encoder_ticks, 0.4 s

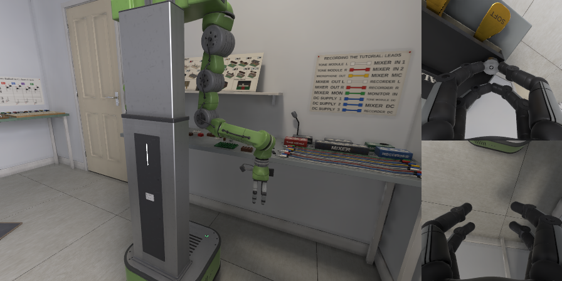R joints 101 -13 -6 102 149 101 36, 36 -434 661, 0 0 -100, 98 22 0, 60, tips 18 -38 147, 18 38 147, -18 38 147, -18 -38 147. L joints 60 23 30 49 140 122 19, 365 663 864, 6 3 -100, -49 87 -1, 18, tips 19 16 145, 18 -18 146, -18 -5 141, -18 5 141. Torso joints 730. Base. Camera -764 -576 1107, 87 42 -24, 44 -90 2
3196,1899,1985,3209,3745,3191,2453,60,18,-38,147,18,38,147,-18,38,147,-18,-38,147,2726,2314,2386,2600,3646,3432,2260,18,19,16,145,18,-18,146,-18,-5,141,-18,5,141,730,0,0,2048

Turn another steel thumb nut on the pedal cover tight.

3196,1900,1985,3207,3745,3191,2453,60,18,-39,147,18,38,147,-18,38,147,-18,-38,147,2724,2292,2448,2549,3656,3450,1761,4,19,-12,130,18,23,122,-18,21,124,-18,-21,124,731,0,0,2048
